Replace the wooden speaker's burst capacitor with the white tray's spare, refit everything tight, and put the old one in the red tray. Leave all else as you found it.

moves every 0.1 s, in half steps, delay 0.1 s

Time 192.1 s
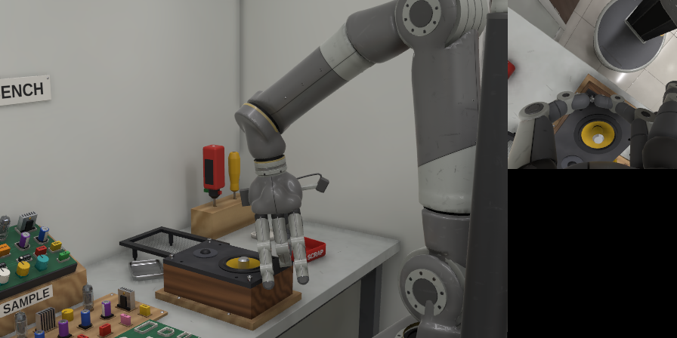C513 R515613548517599499495500400006t500483657i530620661m500513659r470620661e563498487

Ri500492506r500492506
Ri500492506m500496498r500492506
Ri500492505r500492505
R500498500i500492505r500492505
R500496500
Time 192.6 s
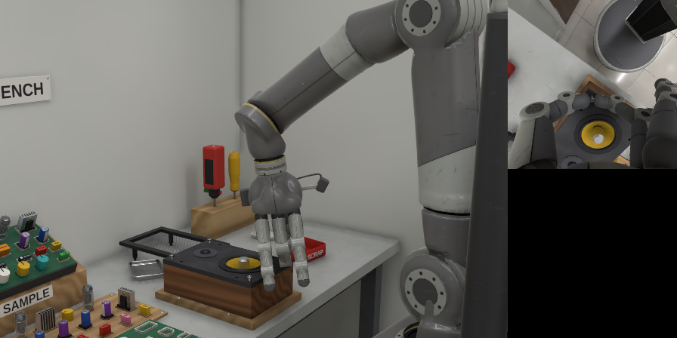C513 R515613548517599499495500400005t500484657i530609669m500512659r470608669e563498487

R500496500i500494503r500494503
R500496500
R500494500i500496502m500496499r500496502
R498494500t500502499i500498501
Rt500502499
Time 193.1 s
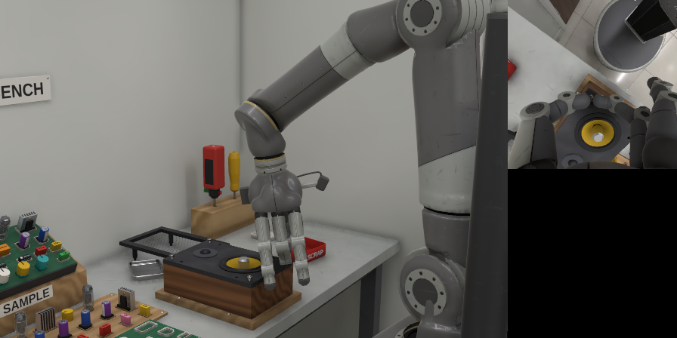C513 R515612548517599499495500400003t500485657i530601673m500511659r470601673e564498486

R500500500t500502499
Rm500497499
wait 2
R500500500t500503500
R500498500
R500496500t500503499
R500496500m500496498
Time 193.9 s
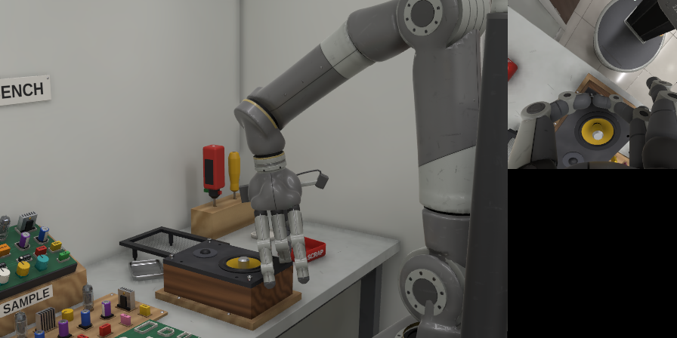C513 R514611548517599499495500400002t500486658i530601673m500511660r470600674e564498486

R500496500t500503498
R498496500t500502499i500502499m500497499r500502499
R498496500i500505497r500505497
Ri500507496r500507496
Ri500507496r500507496
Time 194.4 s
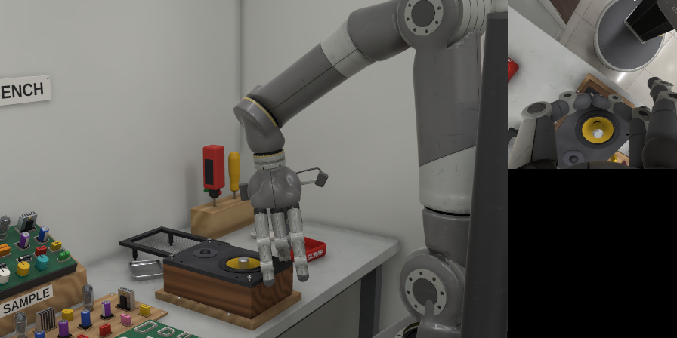C513 R514610548517599499495500400000t500487657i530604671m500508659r470604671e564498486

Rr500505497
Ri500503498r500503498
Rt500499500i500506496m500502500r500506496
Rt500495501i500512492m500507501r500512492
Rt500492501i500513491m500510501r500513490
Ri500511491r500511491
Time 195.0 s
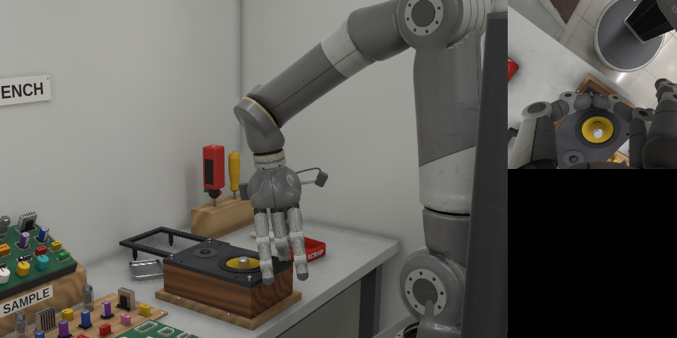C513 R514610548517599499495500400004t500485657i530617663m500512660r470617664e564498486

hold
Rr500503497
Ri500504496m500501500r500503497
R502502500
R502506500496500501500r500503497
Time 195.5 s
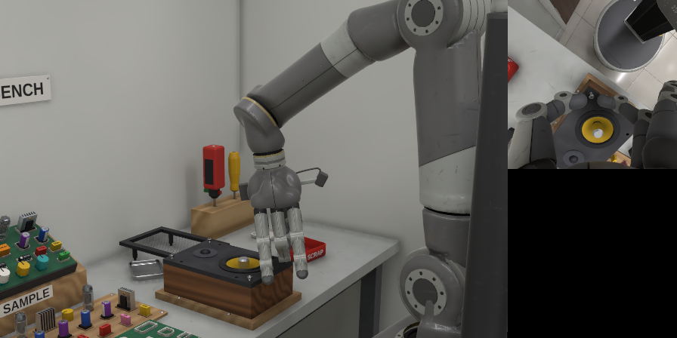C513 R514611548517599499495500400017t500479658i530622660m500519660r470619662e564498486

R502512500494502499500r500503497
R502514501r500503497
R502510500498500500500r500503497
R502504500
hold
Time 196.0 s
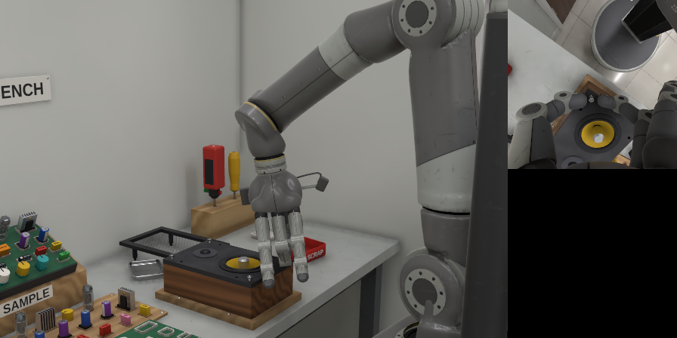C513 R515613548517598496494497400017t500479658i530622660m500519660r470616664e563498488

hold
Rr500506495
hold
Rt500499501
Rr500505496
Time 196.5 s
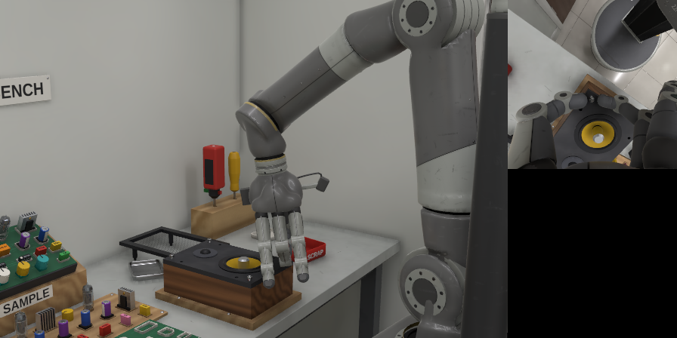C513 R515613548517598496494497400016t500479657i530622660m500519660r470618663e563498488

Rt500504501i500503497m500495500r500507494
hold
Rm500495500
Rt500504500m500495500
Rt500499500m500499499
Rt500502498i500502498m500494496r500498502
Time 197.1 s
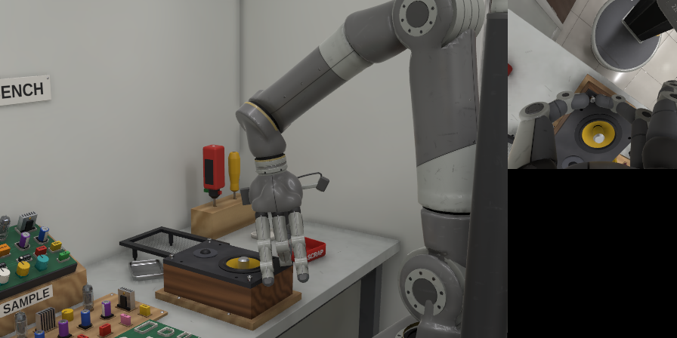C513 R515613548517598496494497400007t500484658i530621661m500514660r470625657e563498488

Rt500504497i500498501m500489494r500494505
R500502500t500507496i500495504m500486492r500490508
Ri500493505m500488494
Rt500508496i500495504m500488494r500492506
Ri500497502r500492505
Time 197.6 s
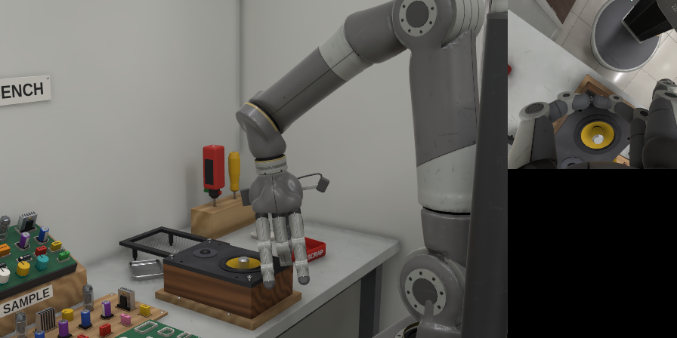C513 R515613548517598496494497400003t500484656i530611668m500510658r470616664e563498488

Ri500499500r500492505
Rr500492505
R498500500i500501499r500492505
R498498500r500492505
Rr500492504
